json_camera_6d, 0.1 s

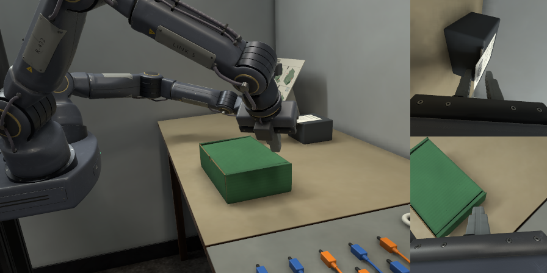R 154 20 700, 33 60 73, 90 4 -44, 0. L 292 -61 1128, 95 29 -14, 26 -94 -21, 24. Base. Camera 1173, -8 -95 -29
{"right": {"position": [0.154, 0.020, 0.700], "rotation": [0.289, -0.798, 0.529, 0.899, 0.037, -0.436], "gripper": 0.000}, "left": {"position": [0.292, -0.061, 1.128], "rotation": [0.190, -0.162, 0.968, 0.256, -0.944, -0.208], "gripper": 0.024}, "base": [0.000, 0.000, 0.000]}

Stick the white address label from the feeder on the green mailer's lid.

{"right": {"position": [0.154, 0.020, 0.700], "rotation": [0.289, -0.798, 0.529, 0.899, 0.037, -0.436], "gripper": 0.000}, "left": {"position": [0.292, -0.060, 1.128], "rotation": [0.189, -0.161, 0.969, 0.256, -0.944, -0.207], "gripper": 0.000}, "base": [0.000, 0.000, 0.000]}
